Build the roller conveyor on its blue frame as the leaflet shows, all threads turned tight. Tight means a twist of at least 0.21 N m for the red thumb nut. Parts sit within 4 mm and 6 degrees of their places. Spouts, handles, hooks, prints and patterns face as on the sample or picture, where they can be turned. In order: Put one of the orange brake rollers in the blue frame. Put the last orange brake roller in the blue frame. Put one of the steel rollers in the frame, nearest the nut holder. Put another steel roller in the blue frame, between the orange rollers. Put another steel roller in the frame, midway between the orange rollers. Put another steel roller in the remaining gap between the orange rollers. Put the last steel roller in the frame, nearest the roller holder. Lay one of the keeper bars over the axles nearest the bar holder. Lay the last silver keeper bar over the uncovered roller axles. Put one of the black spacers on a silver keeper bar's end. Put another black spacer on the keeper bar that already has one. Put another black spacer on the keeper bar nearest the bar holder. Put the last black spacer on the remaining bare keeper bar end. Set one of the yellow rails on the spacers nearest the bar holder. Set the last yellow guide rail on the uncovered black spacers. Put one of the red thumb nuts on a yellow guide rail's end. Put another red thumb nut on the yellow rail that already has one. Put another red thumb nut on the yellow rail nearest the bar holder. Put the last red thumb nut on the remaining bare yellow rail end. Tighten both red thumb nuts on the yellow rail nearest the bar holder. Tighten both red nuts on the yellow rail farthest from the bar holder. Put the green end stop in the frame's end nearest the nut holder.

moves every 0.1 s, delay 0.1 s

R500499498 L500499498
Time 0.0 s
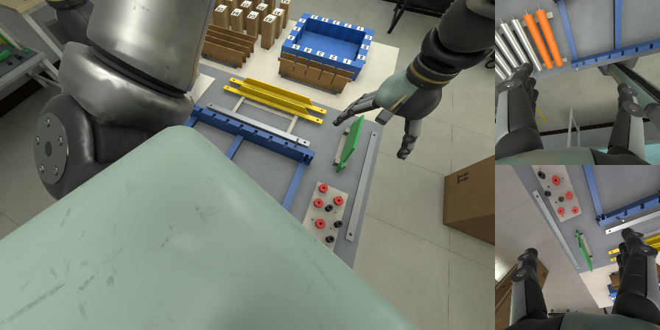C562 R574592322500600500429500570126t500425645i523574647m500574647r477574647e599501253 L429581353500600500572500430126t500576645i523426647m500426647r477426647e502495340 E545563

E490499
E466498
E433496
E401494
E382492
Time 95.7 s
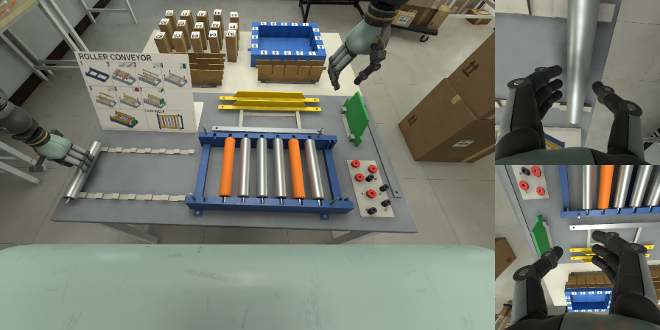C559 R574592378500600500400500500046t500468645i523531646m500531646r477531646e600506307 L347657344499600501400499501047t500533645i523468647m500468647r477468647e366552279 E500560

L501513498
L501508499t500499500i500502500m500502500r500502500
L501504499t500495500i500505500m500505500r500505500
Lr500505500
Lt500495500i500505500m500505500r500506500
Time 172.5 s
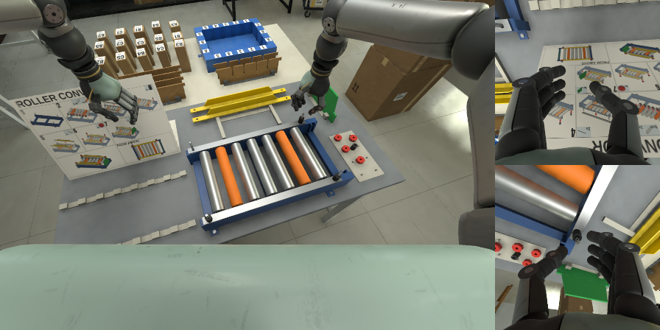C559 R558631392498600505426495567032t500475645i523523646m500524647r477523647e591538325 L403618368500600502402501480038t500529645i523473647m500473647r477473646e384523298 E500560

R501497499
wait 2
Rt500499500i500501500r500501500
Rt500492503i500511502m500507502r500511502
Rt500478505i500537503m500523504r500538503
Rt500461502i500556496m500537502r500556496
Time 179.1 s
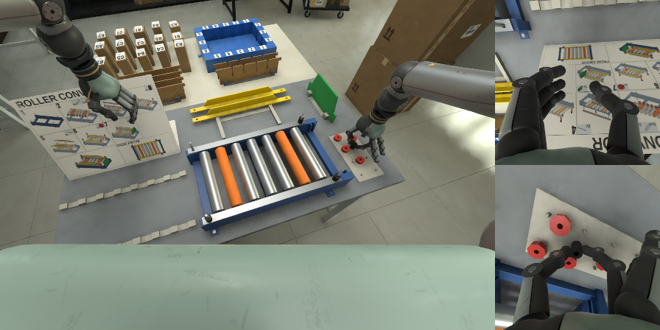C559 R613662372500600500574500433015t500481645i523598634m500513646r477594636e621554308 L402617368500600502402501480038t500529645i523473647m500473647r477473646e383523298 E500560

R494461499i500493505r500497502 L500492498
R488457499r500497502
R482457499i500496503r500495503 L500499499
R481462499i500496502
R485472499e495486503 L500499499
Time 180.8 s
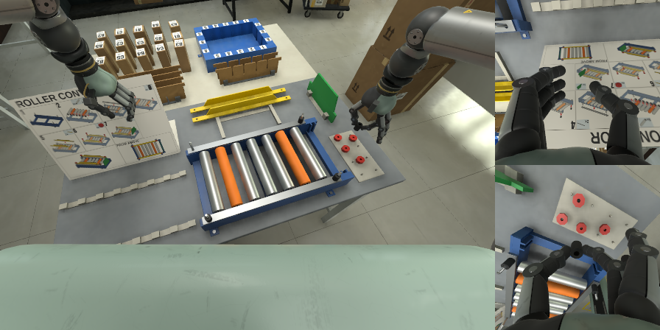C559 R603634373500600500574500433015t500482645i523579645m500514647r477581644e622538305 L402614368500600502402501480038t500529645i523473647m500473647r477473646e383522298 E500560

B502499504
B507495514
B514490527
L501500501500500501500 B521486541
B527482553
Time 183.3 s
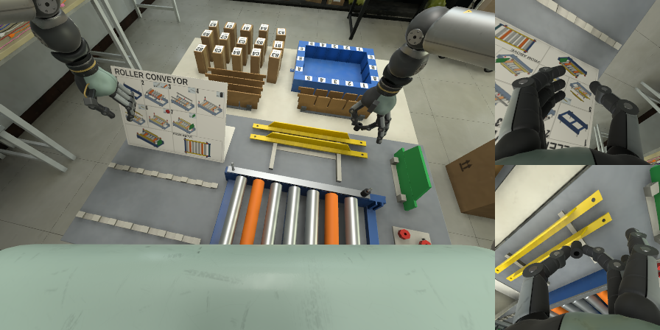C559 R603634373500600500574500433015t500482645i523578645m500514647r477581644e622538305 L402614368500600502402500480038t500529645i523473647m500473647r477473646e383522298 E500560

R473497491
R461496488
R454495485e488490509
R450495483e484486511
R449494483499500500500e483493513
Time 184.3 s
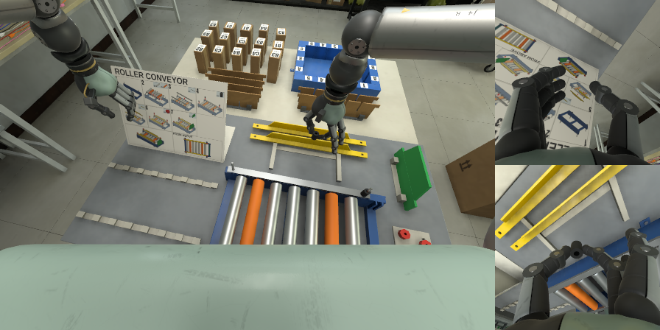C559 R559630359501600499574499433014t500482645i523578645m500514647r477581644e609530314 L402614368500600502402500480038t500529645i523473647m500473647r477473646e384522298 E500560

R450495483
R450495484499500500500e464493515
R449495483e458488514 L501499499
R451495483e459493512
R450496483e460498511
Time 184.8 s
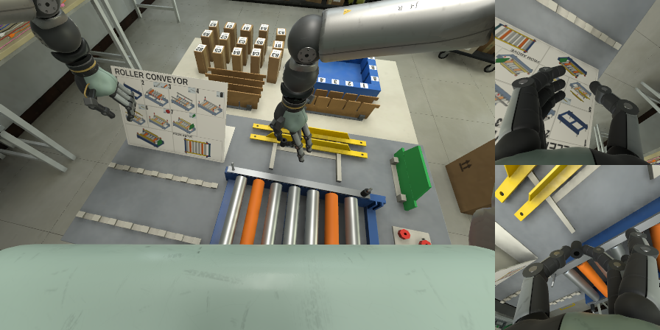C559 R531628350502600498574497433014t500482645i523578645m500514647r477581644e590526322 L402614368500600502402500480038t500529645i523473647m500473647r477473646e384522298 E500560

R450497483
R451498484
R451500483499500500500
R455503485
R462507487
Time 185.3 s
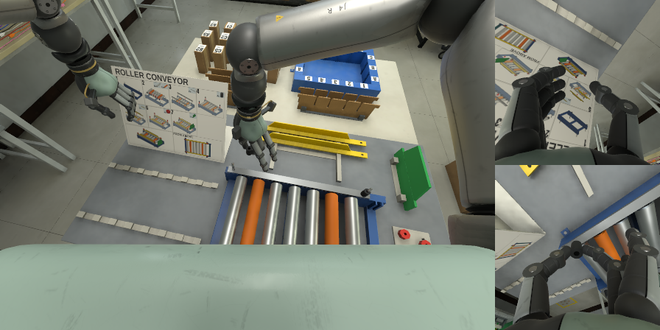C559 R503627341502600498574497433014t500482645i523578645m500514647r477581644e567527327 L402614368500600502402500480038t500529645i523473647m500473647r477473646e384522298 E500560

R477509491
R491510495
R499506498
hold
R501499499
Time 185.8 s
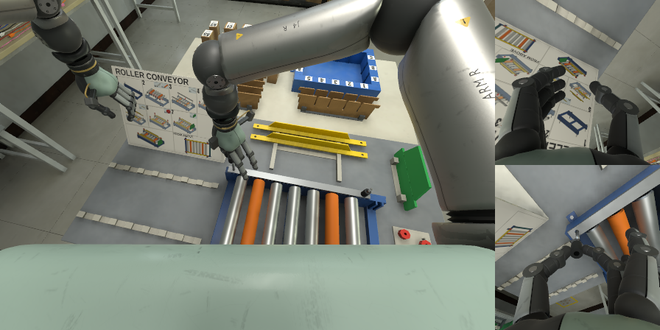C559 R491631338503600497574496433014t500482645i523578645m500514647r477581644e556531328 L403614368500600502402500480038t500529645i523473647m500473647r477473646e384522298 E500560

hold
hold
hold
R502499499
hold
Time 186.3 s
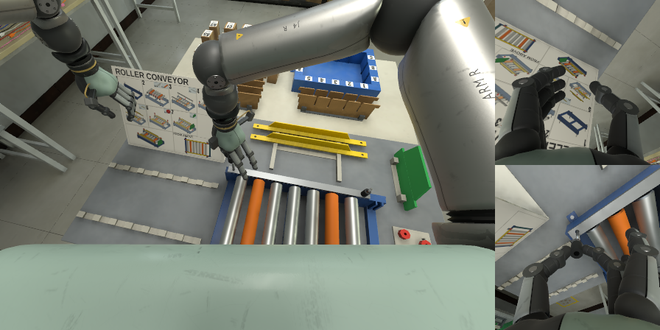C559 R491631338502600497574497433014t500482645i523578645m500514647r477581644e556531328 L402614368500600502402500480038t500529645i523473647m500473647r477473646e384522298 E500560

R502499499
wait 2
R501500499
R503501498
R504503498500500501500
R503504498
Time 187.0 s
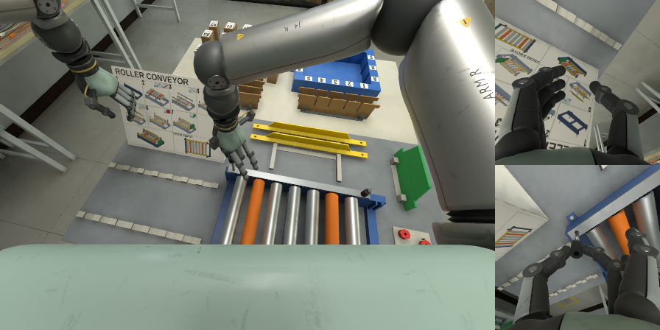C559 R492631338502600497574497433014t500482645i523578645m500514647r477581644e557531328 L402614368500600502402500480038t500529645i523473647m500473647r477473646e384522298 E500560

R502505499500500501500
R501505499
R501505499
R501505499
R501505499
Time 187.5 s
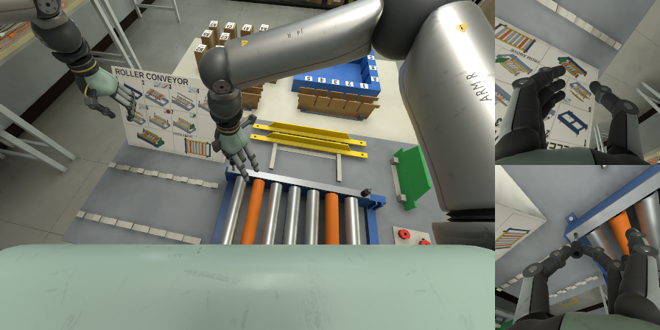C559 R492635337501600497574497433014t500482645i523578645m500514647r477581644e558533329 L402614368500600502402500480038t500529645i523473647m500473647r477473646e384522298 E500560

R501504499
R501505499
R501505499
R501505499
R501504499
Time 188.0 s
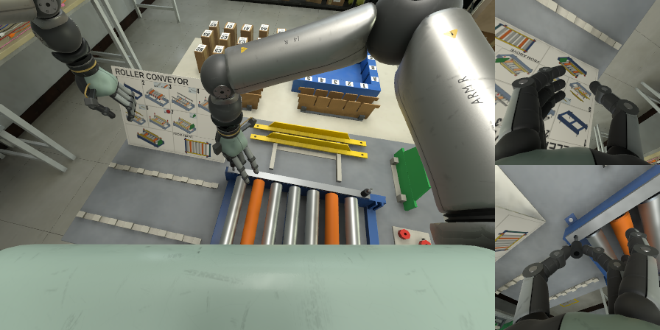C559 R492638338501600497574497433014t500482645i523578645m500514647r477581644e557535329 L402614368500600502402500480038t500529645i523473647m500473647r477473646e384522298 E500560

R501504498
R501505499
R501505499
R501505499
R501505499
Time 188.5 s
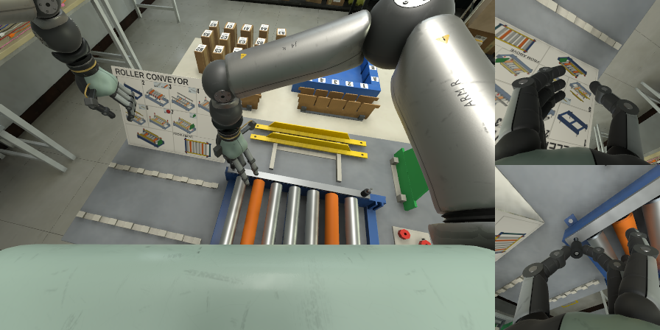C559 R492641337501600497574497433014t500482645i523578645m500514647r477581644e557537329 L402614368500600502402500480038t500529645i523473647m500473647r477473646e384522298 E500560

R502505499
R502504499
R501504499
R501505499
R501505499
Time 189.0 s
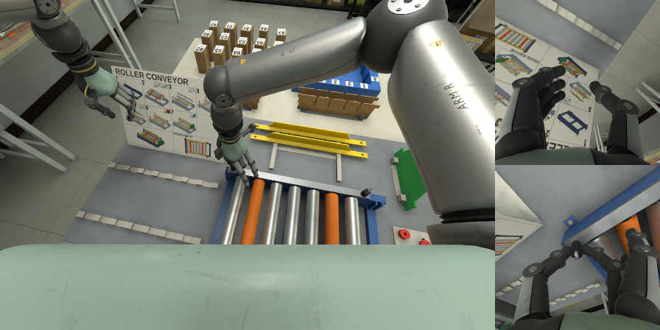C559 R492644337501600497574497433014t500482645i523578645m500514647r477581644e557539329 L402614368500600502402500480038t500529645i523473647m500473647r477473646e384522298 E500560

R501505499
R501504499
hold
R501500499
hold
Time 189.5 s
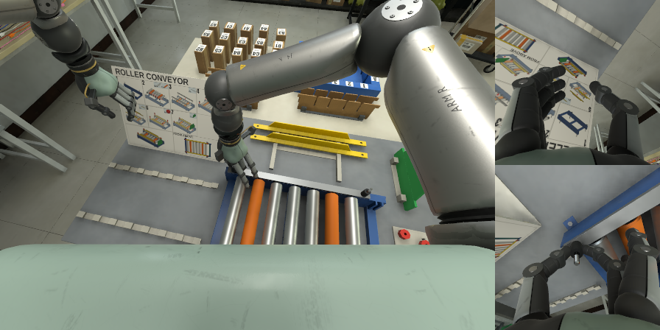C559 R492646338501600497574497433014t500482645i523578645m500514647r477581644e556540330 L402614368500600502402500480038t500529645i523473647m500473647r477473646e384522298 E500560

hold
R501500499t500505498m500494498r500499500
Rt500501500m500499500r500499500
Rt500499500m500501500r500501500
Rr500501500
R501499499t500499500m500501500
R501498499t500499500
R501497499t500496500m500504500
R501496499t500493500i500510495m500508500r500509495
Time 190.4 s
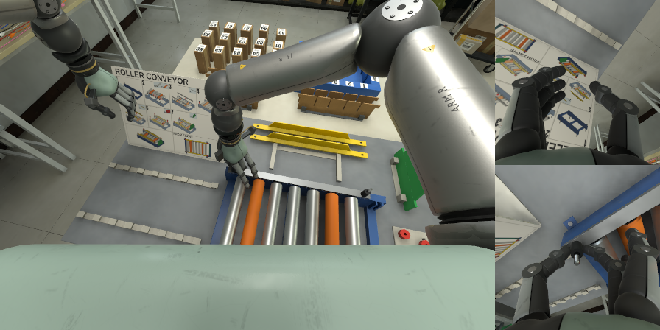C559 R492646337501600497574497433019t500480645i523578645m500516647r477581644e556540330 L402614368500600502402500480038t500529645i523473647m500473647r477473646e384522298 E500560

R501491499i500514492r500515490
R501485499t500497500i500517489r500515490
R501474498i500514490r500512491e501482497
R501465499i500510492r500508493
R500470499i500506495
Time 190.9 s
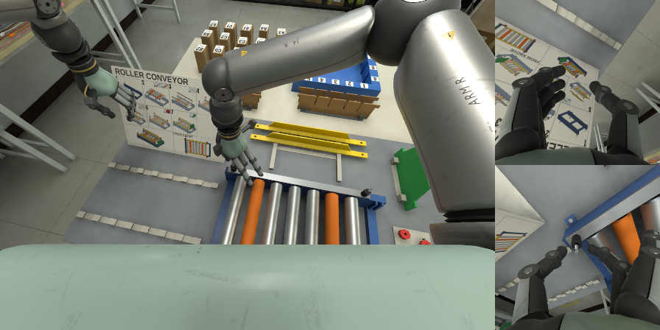C559 R492637337501600498574498433032t500474645i523598633m500524647r477598633e557535329 L402614368500600502402500480038t500529645i523473647m500473647r477473646e384522298 E500560

R500480499r500503497
R501490499i500502498
hold
hold
hold
hold
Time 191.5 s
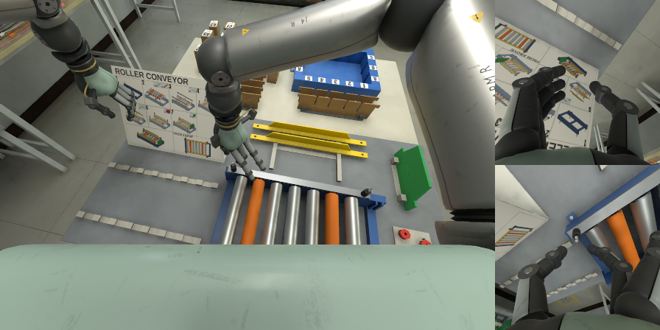C559 R492630338501600497574497433032t500474645i523602629m500524647r477602629e558529328 L402614368500600502402500480038t500529645i523473647m500473647r477473646e384522298 E500560

Rt500493502i500496503m500507502r500497503
Rt500477505i500487510m500520503r500488509
Rt500460502i500478514m500537502r500478514
Rt500458498i500477514m500538499r500477514
Ri500483509r500483509
Rm500517496
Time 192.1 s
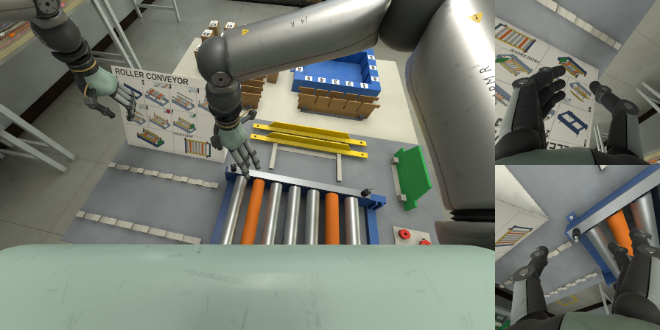C559 R492630338501600497574497433109t500436648i523580644m500562650r477580644e558529328 L402614368500600502402500480038t500529645i523473647m500473647r477473646e384522298 E500560

Rt500492497
hold
R502499499t500499499i500498500m500499499r500498500
R507500502500501500500t500503500i500495500m500495500r500495500
R513501505500504500500t500507500i500492500m500492500r500492500
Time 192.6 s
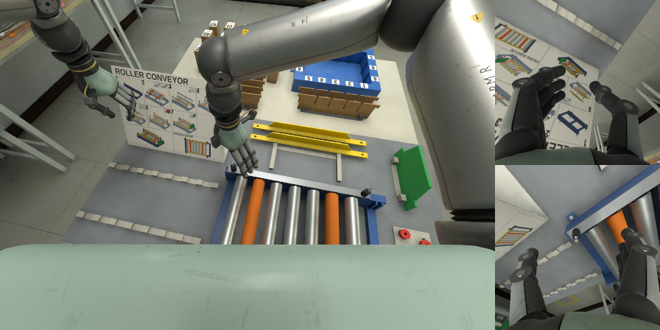C559 R493630338501600497574497433126t500426645i523573647m500572647r477573647e559529328 L402614368500600502402500480038t500529645i523473647m500473647r477473646e384522298 E500560

R521503509500514501500t500510500i500490500m500491500r500490500
R527504513500526501500t500510500i500490500m500490500r500490500
R529504513500536500500t500508499i500490499m500490499r500490499
R527504512500542500500t500507499i500490499m500489499r500490499e521500498
R524504511501543500500t500506500i500490500m500489500r500489500e519497497
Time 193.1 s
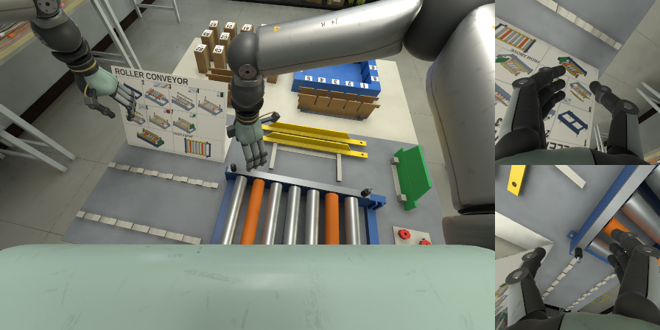C559 R505632344499600497537497407100t500439645i523557647m500557647r477557647e570533328 L402614368500600502402500480038t500529645i523473647m500473647r477473646e384522298 E500560

R523503511501544500500t500506499i500490500m500489500r500489500e518507499
R524504510500545500500t500507499i500489500m500489500r500489500e520511499
R525504511500545500500t500509500i500488500m500489500r500489500e517502497
R524504511500544500500t500509500i500488500m500489500r500489500e514502497
R523502511501545500500t500510500i500488500m500488500r500488500e516506497
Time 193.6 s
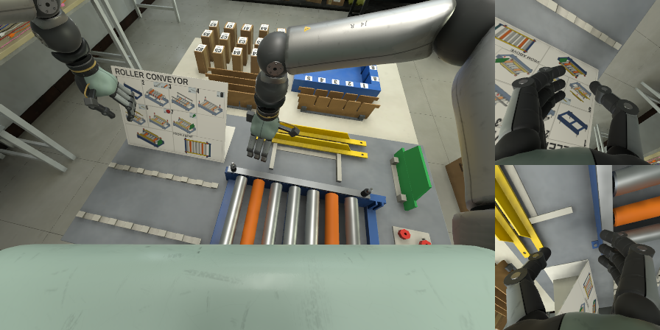C559 R517634351498600499455498411074t500449645i523540647m500540646r477540646e581534327 L402614368500600502402500480038t500529645i523473647m500473647r477473646e384522298 E500560

R524503511500545500500t500510500i500488500m500488500r500488500e517510497
R525504511500545500500t500510500i500489500m500488500r500488500e515509497
R527504513500543499500t500510500i500489500m500488500r500488500e513500496
R529504514500541500500t500511500i500488500m500489500r500488500e512502496
R531505515500541500500t500512500i500495500m500495500r500495500e517507495
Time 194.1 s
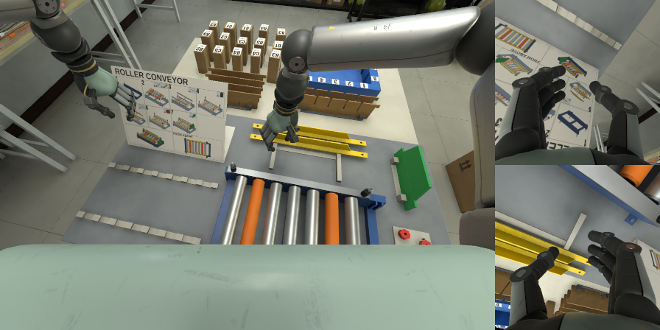C559 R531637358499600501404499474043t500462645i523523647m500522647r477523647e590536325 L402614368500600502402500480038t500529645i523473647m500473647r477473646e384522298 E500560

R533506516500542500500t500512500i500495500m500495500r500495500
R532506515500542500500t500512500i500496500r500497500
R530506514500542500500t500512500e512511496
R529506513500543499500t500503499i500497499m500498499r500497499e507502497
R527506512500544499500t500501500i500499500m500499500r500499500e505503498
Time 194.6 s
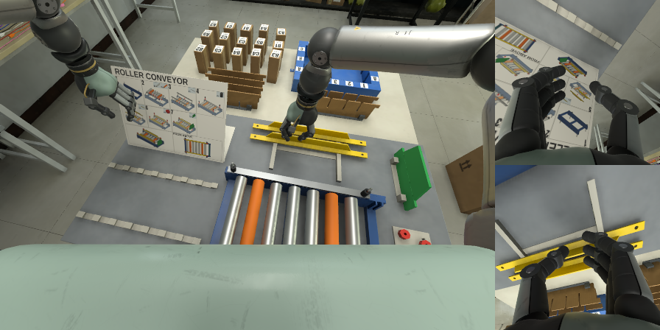C559 R548641367499600501415499552020t500479645i523516647m500516646r477516647e599541322 L402614368500600502402500480038t500529645i523473647m500473647r477473646e384522298 E500560

R523506512500544500500t500503500e504508499
R522507510500545500500t500502500e504512499
R520506509500545500500t500505498i500498499m500498499r500498499e504509499
R518507508500544501500t500502500i500501500m500500501r500501500e500503500
R517508508500539501500t500502500i500499500m500499500r500499500
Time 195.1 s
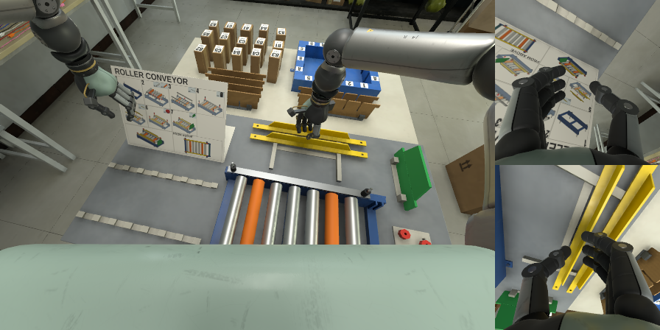C559 R560644373500600500483500599016t500482644i523515646m500515646r477515646e603545320 L402614368500600502402500480038t500529645i523473647m500473647r477473646e384522298 E500560

R516510507500531500500t500504499i500498500m500498500r500498500
R511512505500518500500t500499500i500501500m500501500r500501500
R506512502t500500501m500501500r500501500
R502506500
hold
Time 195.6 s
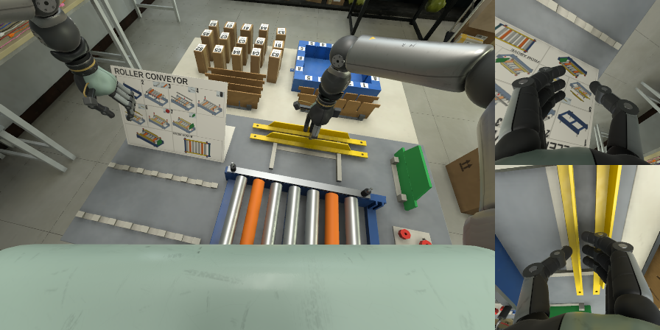C559 R566650376500600499521501598015t500483645i523515646m500515647r477515646e603548320 L402614368500600502402500480038t500529645i523473647m500473647r477473646e384522297 E500560

hold
hold
R500504499
R500509500
R500513500
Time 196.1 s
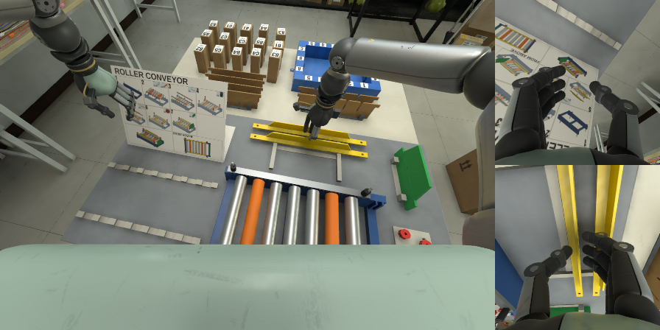C559 R566652376500600500521500598015t500483645i523516646m500515647r477515646e603549320 L402614368500600502402500480038t500529645i523473647m500473647r477473646e384522298 E500560

R500514500t500503500i500498500m500498500r500499500
R500513499t500506500i500495500m500495500r500496500
R500511498
R501506498t500506500i500495500m500495500r500496500
R501502499t500506500i500495500m500495500r500496500
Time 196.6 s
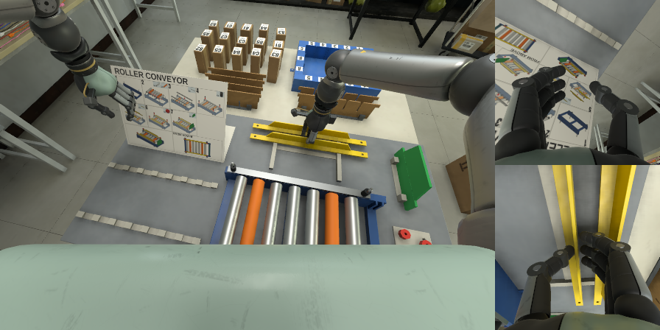C559 R566659376500600500521500598006t500487645i523512647m500511647r477512646e602553321 L402614368500600502402500480038t500529645i523473647m500473647r477473646e384522298 E500560

Rt500501499i500495500m500495500r500496500
Rt500500499i500495500m500499500r500495500
Ri500500499r500495500
Rt500506498i500498499m500497499r500499500
Rt500515494i500494498m500493497r500496498
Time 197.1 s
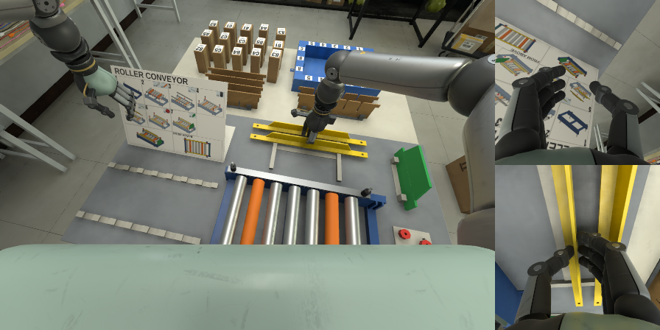C559 R566659377500600500521500598004t500487645i523508647m500508647r477507647e602554321 L402614368500600502402500480038t500529645i523473647m500473647r477473646e384522298 E500560

R501494499t500522489i500490496m500489495r500492496
R500487498t500523488i500488495m500488495r500490495
R499475497i500488494m500487494r500489494e502485500
R498465494e504479498
R496460488501498500500
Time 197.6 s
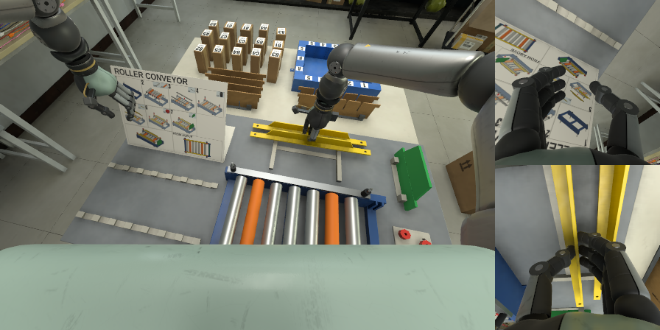C559 R565652376500600500521500598000t500490645i523507647m500507647r477507646e603551320 L402614368500600502402500480038t500529645i523473647m500473647r477473646e383522297 E500560

R494464481500496500500
R494472478500488500500
R495481477500479499500e506481494
R496487477500474499500e503479495
R496489478500472500500e505483494
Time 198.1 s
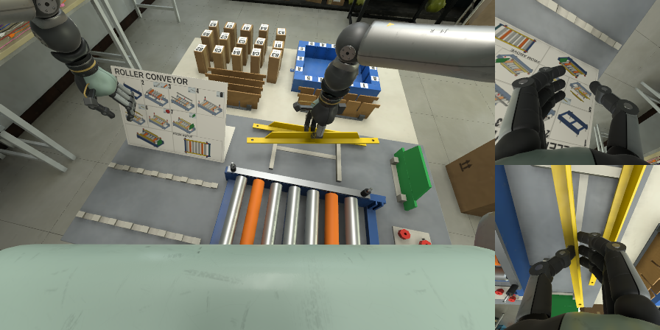C559 R562638366501600501497499600000t500490645i523507646m500507647r477507646e609540316 L402614368500600502402500480038t500529645i523473647m500473647r477473646e383522298 E500560

R495491477501471501500e507490493
R496492476501471500500e509492492
R496492476500472500500e508494493
R495492476500471500500e508493493
R495493475500471501500e506493493
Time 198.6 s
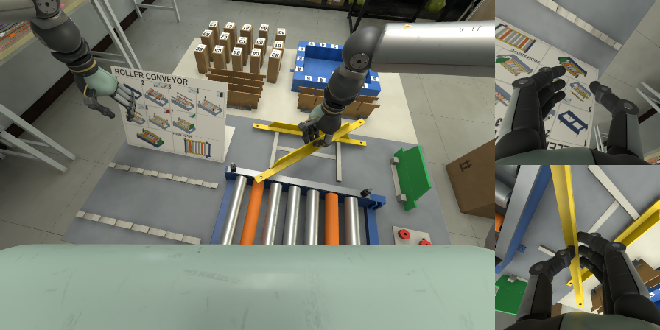C559 R560634354499600502446497584000t500490645i523507646m500507647r477508646e614534312 L402614368500600502402500480038t500529645i523473647m500473647r477473646e384522298 E500560

R495493475500471501500e506493493
R495493476500471500500
R495493478501471500500
R495494480500472501500
R495494482500471501500
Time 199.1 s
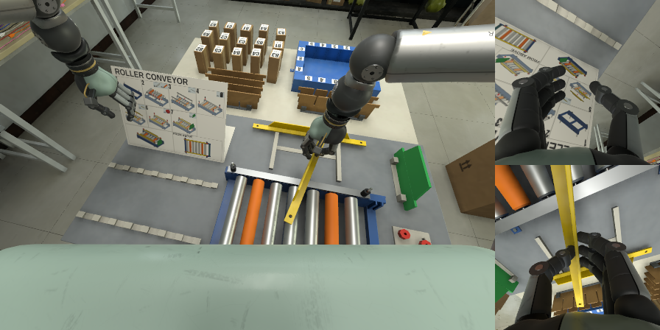C559 R557631341497600502409496542000t500490645i523507646m500507647r477508646e618531307 L402614368500600502402500480038t500529645i523473647m500473647r477473646e384522298 E500560

R495494485500471501500e499493498
R494494486500471501500
R494494488500471500500
R494494489500471500500
R494493488499471501500
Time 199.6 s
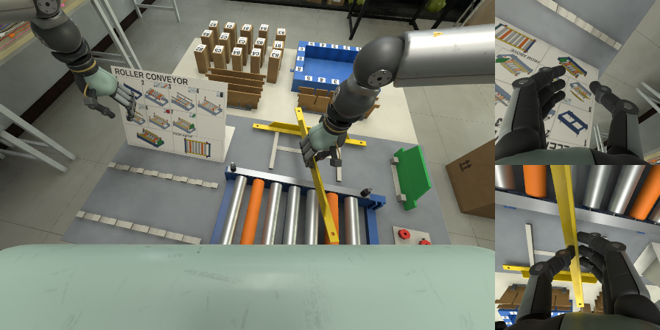C559 R553628334495600500401495488000t500490645i523507646m500507647r477508646e619528306 L402614368500600502402500480038t500529645i523473647m500473647r477473646e384522298 E500560

R494493488499471501500
R493493489500471501500
R493494490500471500500
R493494492500471500500
R493495494499471501500t500521489i500487494r500489495
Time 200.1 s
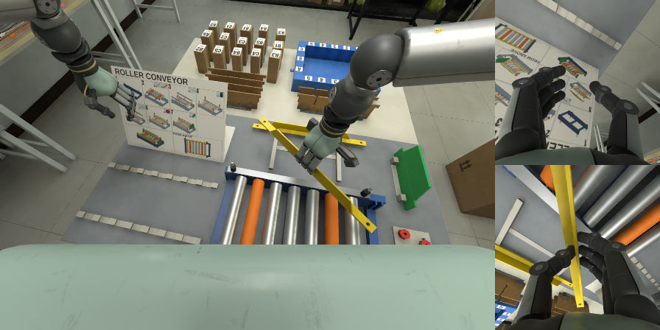C559 R549626328495600496422493437000t500490645i523507646m500507647r477508646e617526307 L402614368500600502402500480038t500529645i523473647m500473647r477473646e384522298 E500560

R494496495499471501500
R495498495500471500500
R496498495500473500500
R496499495499476500500e490496506
R496501494499482500500e492495505
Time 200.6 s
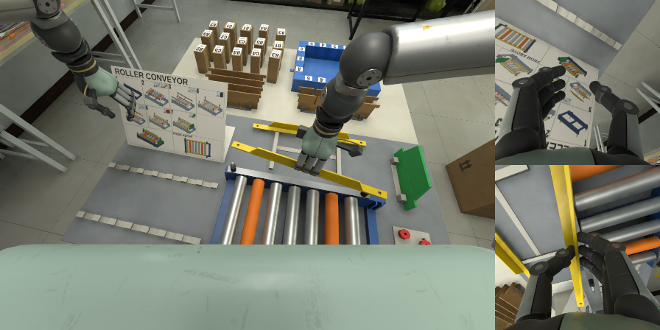C559 R546625326497600492465492407000t500490645i523507646m500507647r477508646e613524309 L402614368500600502402500480038t500529645i523473647m500473647r477473646e384522298 E500560

R496504493500489500500
R498507494
R499508495500499500500
R500505497
hold
